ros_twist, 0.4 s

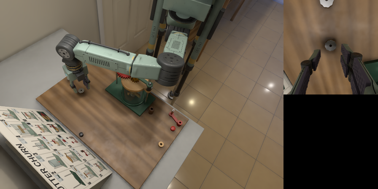R 632 -322 69, 0 1 -100, -86 50 0, 44. Base. Camera 1025 50 807, -54 -11 -84, -36 93 11

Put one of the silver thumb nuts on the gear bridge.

twist: {linear: {x: -0.009, y: -0.015, z: -0.075}, angular: {x: -0.03, y: 0.00, z: 0.00}}
gripper: {position: 0.044}
cmd_vel: {linear: {x: 0.000, y: 0.000}, angular: {z: 0.000}}
